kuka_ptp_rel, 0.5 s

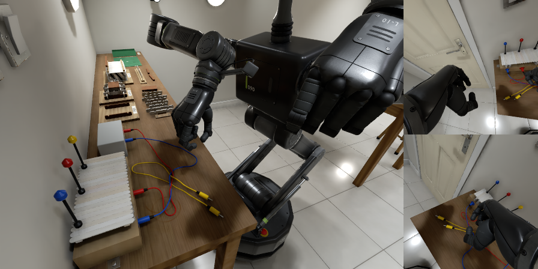R joints 117 5 -91 97 -108 75 -95, 464 141 155, -5 12 -99, 97 26 -2, 8, tips 18 31 106, 18 63 108, 6 43 75, -10 40 66, -21 39 60. L joints -1 110 45 111 101 -79 55, 441 344 312, 6 -22 -97, -96 -27 0, 8, tips 17 -30 107, 18 -63 108, 6 -43 74, -10 -40 66, -21 -39 60. Torso joints 185. Base. Camera 672 456 450, -47 -68 -57, -83 55 2

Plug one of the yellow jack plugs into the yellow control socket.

R: PTP_REL {A1 -12.46, A2 1.15, A3 -6.59, A4 -1.38, A5 -11.72, A6 -15.07, A7 -4.04}
L: PTP_REL {A1 -0.06, A2 -0.12, A3 -0.08, A4 0.13, A5 -0.11, A6 0.06, A7 0.04}
L: GRIP(8.6)
SET_torso({t1 0.8})
